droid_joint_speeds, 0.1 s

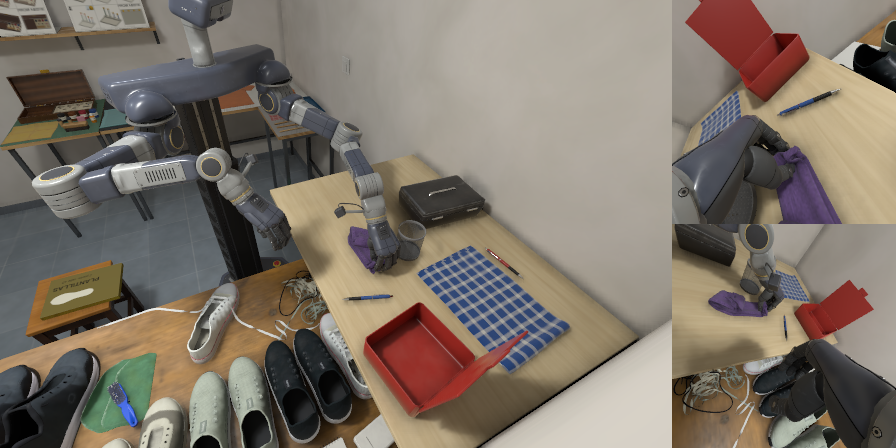R joints 54 95 -83 108 -104 64 -144, 499 -149 138, 0 1 -100, 92 39 0, 40, tips 15 20 124, 21 75 126, 4 74 125, -13 75 121, -28 77 109. L joints 12 74 -74 47 60 -54 13, 704 56 17, 1 -1 -100, -93 37 -1, 6, tips 15 -34 124, 21 -54 126, 4 -55 126, -12 -55 122, -28 -57 110. Torso joints 684. Base. Camera 1007 -451 722, -50 53 -68, 72 69 2

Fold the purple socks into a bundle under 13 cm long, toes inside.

[0.00, 0.00, 0.00, 0.00, 0.00, 0.00, 0.00, 0.58, 0.000, 0.000, 0.000, 0.000, 0.000, 0.000, 0.000, 0.000, 0.000, 0.000, 0.000, 0.000, 0.000, 0.000, 0.000, 0.00, 0.00, 0.00, 0.00, 0.00, 0.00, 0.00, 1.00, -0.001, -0.020, 0.000, 0.000, 0.010, -0.010, 0.000, 0.016, -0.011, 0.000, 0.020, 0.001, 0.000, 0.018, 0.000, 0.000, 0.000, 0.000, 0.00]
